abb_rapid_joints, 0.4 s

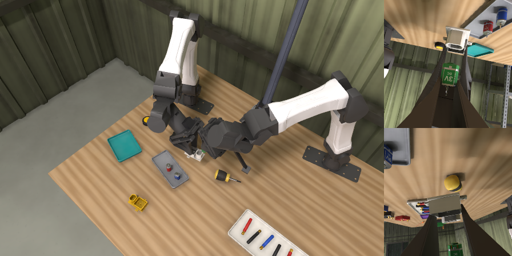R joints 16 -4 118 49 47 -69, 326 -135 103, 2 71 -70, -100 -1 -4, 31. L joints 43 17 87 40 46 -42, 328 -78 164, -15 -80 -58, 98 -18 -1, 19. Camera 806 164 955, -52 -32 -79, -52 86 -1
T_ROB_R: MoveAbsJ [15.9,-3.8,117.6,49.4,47.1,-69.2], vmax, fine, tool0;
T_ROB_R: g_MoveTo 30.8;
T_ROB_L: MoveAbsJ [42.7,17.1,86.6,39.6,46.2,-42.1], vmax, fine, tool0;
T_ROB_L: g_MoveTo 18.6;

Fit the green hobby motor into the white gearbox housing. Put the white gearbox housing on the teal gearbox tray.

T_ROB_R: g_MoveTo 20.8;
T_ROB_L: MoveAbsJ [45.0,17.3,92.0,30.0,48.8,-40.0], vmax, fine, tool0;
T_ROB_L: g_MoveTo 8.6;
